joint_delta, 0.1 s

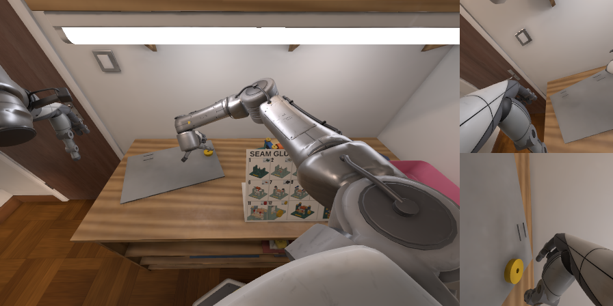R joints 82 37 -100 72 -140 72 -125, 754 -261 71, 4 -67 -74, 100 6 0, 41, tips 12 12 134, 16 90 135, 7 47 80, -11 44 71. L joints 74 57 -53 124 60 -95 77, 635 152 361, 0 0 -100, -100 0 0, 104, tips 9 10 133, 25 -112 135, 6 -113 135, -11 -113 131. Torso joints 752. Base. Head -30 44. Camera 128 -41 653, 62 -36 -70, -50 -86 0

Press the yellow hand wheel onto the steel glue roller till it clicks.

R499458473471475539495499t500500500i500500500m500500500r500500499 B500500500
